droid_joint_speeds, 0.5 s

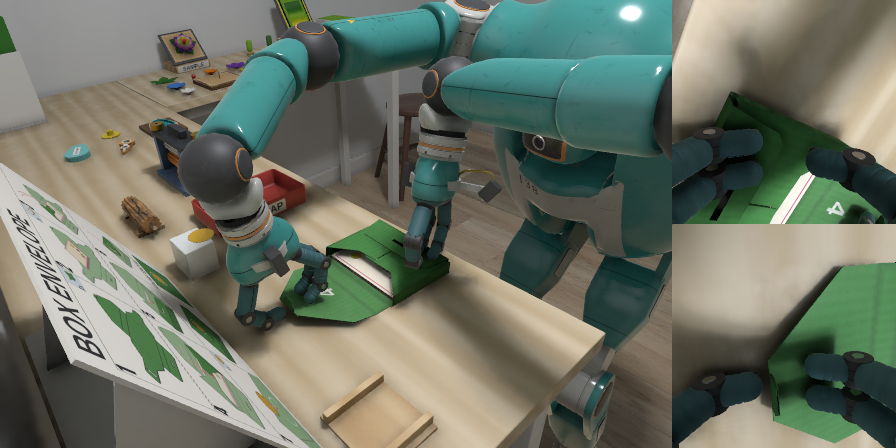R joints 120 37 -91 52 114 -94 -138, 596 -101 8, -28 1 -96, -96 5 28, 26, tips 0 -22 129, 12 21 130, -12 21 131. L joints 126 34 -84 114 -100 90 132, 430 -30 31, 31 7 -95, 86 40 31, 27, tips 0 23 130, 12 -21 131, -12 -21 131. Torso joints 350. Base. Camera 844 329 436, -52 -68 -53, -77 64 -7

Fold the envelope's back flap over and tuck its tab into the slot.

[0.00, 0.00, 0.00, 0.00, 0.00, 0.00, 0.00, 0.79, 0.000, 0.000, 0.000, 0.000, 0.000, 0.000, 0.000, 0.000, 0.000, -0.01, 0.05, 0.00, 0.06, -0.01, 0.00, 0.00, 0.76, 0.000, 0.000, 0.000, 0.000, 0.000, 0.000, 0.000, 0.000, 0.000, 0.000, 0.000, 0.000, 0.000]
